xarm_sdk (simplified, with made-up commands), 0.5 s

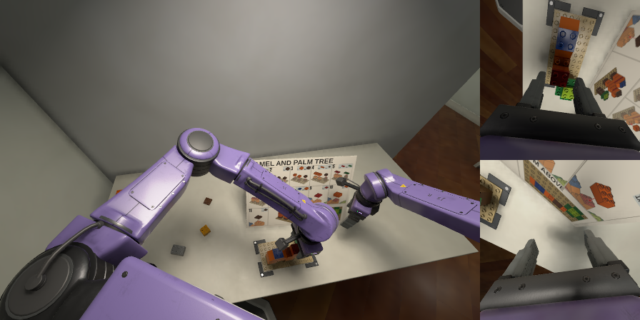R 540 -250 881, 0 0 -100, 97 -25 0, 80. L 358 -88 893, 0 0 -100, 86 51 0, 49. Base. Camera 123 27 1538, 61 23 -76, 35 -93 0
right.set_servo_cartesian([540.0, -250.4, 881.1, -179.8, 0.2, 75.5])
right.set_gripper_position(724)
left.set_servo_cartesian([357.8, -88.2, 892.5, 180.0, 0.1, 121.0])
left.set_gripper_position(441)
base.move(0.0, 0.0, 0.0)

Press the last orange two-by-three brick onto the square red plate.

right.set_servo_cartesian([539.9, -250.2, 881.1, -179.8, 0.2, 75.5])
left.set_servo_cartesian([355.4, 28.8, 905.0, 179.7, -0.1, 134.2])
